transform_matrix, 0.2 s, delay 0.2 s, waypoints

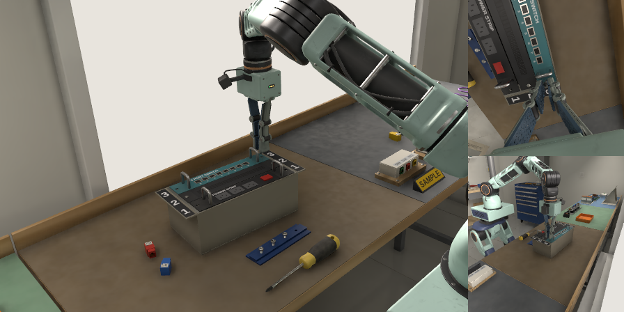R 636 -124 147, 0 0 -100, 99 -10 0, 9. Base. Camera -154 602 639, 70 -57 -44, -65 -76 -6
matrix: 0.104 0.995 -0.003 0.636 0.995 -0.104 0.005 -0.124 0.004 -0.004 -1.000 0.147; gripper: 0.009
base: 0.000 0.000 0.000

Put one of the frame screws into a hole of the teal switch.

matrix: 0.107 0.994 0.002 0.637 0.994 -0.107 0.011 -0.125 0.011 0.001 -1.000 0.139; gripper: 0.000
